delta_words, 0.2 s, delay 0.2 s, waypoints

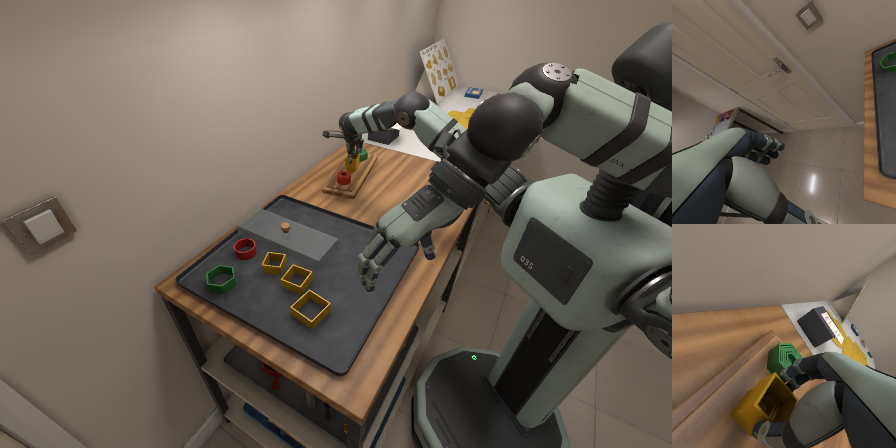R 61 620 1172, -1 100 1, 34 0 94, 39, tips 13 12 104, 20 64 105, 5 64 105, -8 36 47. L 80 323 319, 0 100 0, 94 0 35, 81, tips 13 10 103, 18 -89 104, 3 -89 105, -11 -90 102. Base. Camera 1547, 0 63 78, 100 0 0

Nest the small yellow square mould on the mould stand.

R down 10 tipaway 0 close 15t501513498i499495500m500494498r500500500 L right 0 tipaway 0 B500500500
